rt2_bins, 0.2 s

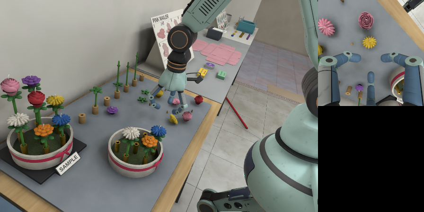R 365 10 79, -2 -2 -100, -15 99 -1, 51, tips 0 -34 135, 29 17 136, -29 16 136. Base. Camera 186 638 512, 26 -79 -55, -89 -42 18

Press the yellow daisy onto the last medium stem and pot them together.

0 116 126 127 125 131 142 162 128 128 128 128 128 128 128 128 128 128 128 128
